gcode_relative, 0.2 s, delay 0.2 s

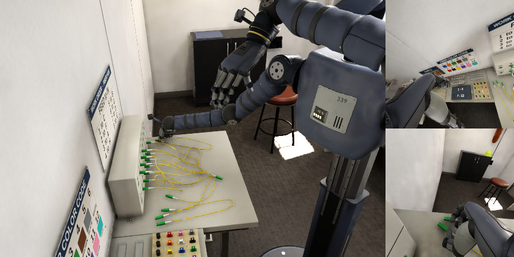R 343 -793 916, 31 -31 -90, -71 -71 0, 7, tips 17 31 106, 18 63 107, 6 43 74, -10 40 66, -21 39 60. L 433 -86 1471, 0 0 -100, -100 0 0, 96, tips 15 12 123, 21 -106 124, 4 -106 125, -13 -107 122, -28 -104 102. Base. Camera 863 419 1787, -44 -73 -53, -84 54 -5

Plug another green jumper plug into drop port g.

T1 G91 G1 X1.5 Y0.7 Z-1.3 A0.0 B0.0 C0.0 S7.4
